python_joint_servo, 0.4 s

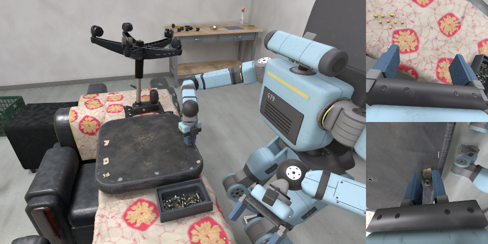R joints 72 27 -78 108 -104 98 150, 520 -78 95, 0 0 -100, -95 -30 0, 21. L joints 94 86 -93 132 -137 75 75, 514 482 228, 70 30 -64, 39 -92 0, 94. Torso joints 275. Camera 748 767 753, -19 -82 -54, -97 23 0
right.servo_j([1.253, 0.479, -1.353, 1.878, -1.822, 1.712, 2.615])
right.gripper.move(0.021)
left.servo_j([1.640, 1.503, -1.617, 2.301, -2.388, 1.301, 1.315])
left.gripper.move(0.094)
torso.move(0.275)

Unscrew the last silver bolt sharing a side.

right.servo_j([1.241, 0.477, -1.341, 1.879, -1.829, 1.721, 2.897])
right.gripper.move(0.000)
